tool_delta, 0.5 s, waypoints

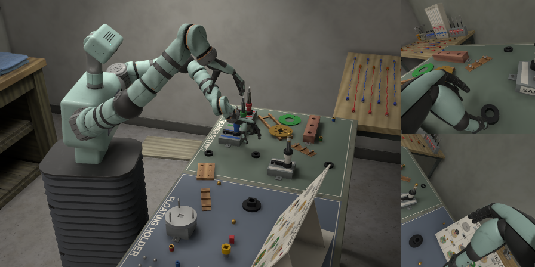R 58 586 1315, 0 100 0, 100 0 -10, 81, tips 13 -10 103, 18 89 104, 3 90 105. L 191 988 1703, 25 87 -43, -86 0 -50, 36, tips 13 -6 105, 13 -73 105, 5 -37 62. Base. Camera 1952, -2 49 87, 100 3 0

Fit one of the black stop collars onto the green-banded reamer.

R500500500t500500500i500500500m500500500 L496501510500500500499t500499500i500501500m500500500 B500500500
